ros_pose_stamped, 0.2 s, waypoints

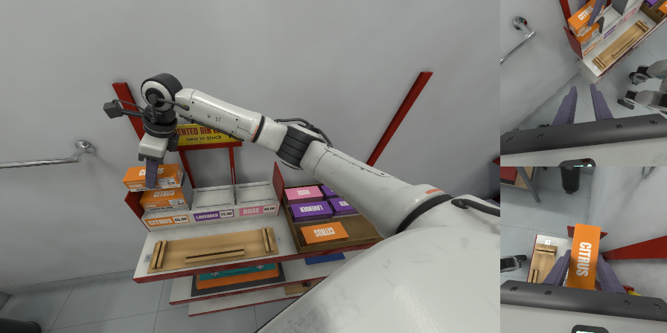R 587 30 224, 22 37 -90, 93 -37 7, 53. L 451 300 355, 24 -35 -91, -83 -56 0, 30. Base. Head -30 41. Camera 143 -42 566, 65 -37 -66, -50 -87 0
right_pose: {position: {x: 0.5868, y: 0.0300, z: 0.2235}, orientation: {x: -0.805, y: -0.552, z: -0.197, w: 0.093}}
right_gripper: {position: 0.0530}
left_pose: {position: {x: 0.4509, y: 0.2998, z: 0.3546}, orientation: {x: 0.863, y: -0.456, z: 0.193, w: 0.101}}
left_gripper: {position: 0.0301}
base: {forward: 0.0000, left: 0.0000, turn_left: 0.000}
head: {pan: -0.520, tilt: 0.720}

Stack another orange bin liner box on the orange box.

right_pose: {position: {x: 0.5890, y: 0.0297, z: 0.1935}, orientation: {x: -0.806, y: -0.548, z: -0.200, w: 0.097}}
right_gripper: {position: 0.0479}
left_pose: {position: {x: 0.4509, y: 0.2997, z: 0.3546}, orientation: {x: 0.863, y: -0.456, z: 0.193, w: 0.101}}
base: {forward: -0.0002, left: 0.0000, turn_left: 0.000}
head: {pan: -0.518, tilt: 0.720}
